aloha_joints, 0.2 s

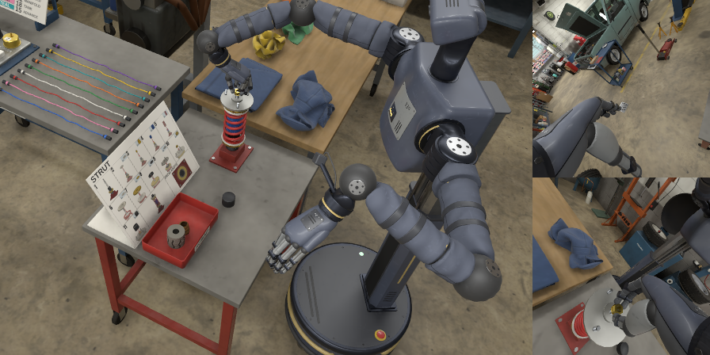R joints 93 34 -120 51 -58 105 18, 539 -354 330, 0 0 -100, -99 10 0, 13, tips 14 33 124, 24 61 125, 6 61 125, -10 43 56, -22 42 51. L joints 94 84 -70 117 70 -91 55, 470 430 552, 0 0 -100, -91 -42 0, 96, tips 15 12 123, 21 -106 124, 4 -106 125, -13 -107 122, -28 -104 102. Torso joints 861. Base. Camera 694 1038 1512, -14 -64 -76, -99 8 11
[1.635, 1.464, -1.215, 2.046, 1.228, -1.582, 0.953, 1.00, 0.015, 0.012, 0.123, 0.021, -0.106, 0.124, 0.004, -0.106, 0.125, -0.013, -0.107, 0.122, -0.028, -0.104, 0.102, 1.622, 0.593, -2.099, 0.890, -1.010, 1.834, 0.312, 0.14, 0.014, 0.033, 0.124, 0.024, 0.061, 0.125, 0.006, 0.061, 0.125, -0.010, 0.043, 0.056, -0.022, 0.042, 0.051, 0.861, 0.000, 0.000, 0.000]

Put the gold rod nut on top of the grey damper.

[1.635, 1.464, -1.215, 2.046, 1.229, -1.582, 0.952, 1.00, 0.015, 0.012, 0.123, 0.021, -0.106, 0.124, 0.004, -0.106, 0.125, -0.013, -0.107, 0.122, -0.028, -0.104, 0.102, 1.622, 0.593, -2.099, 0.890, -1.010, 1.834, 0.313, 0.00, 0.016, 0.042, 0.121, 0.022, 0.057, 0.123, 0.006, 0.056, 0.123, -0.010, 0.043, 0.055, -0.021, 0.041, 0.051, 0.861, 0.000, 0.000, 0.000]
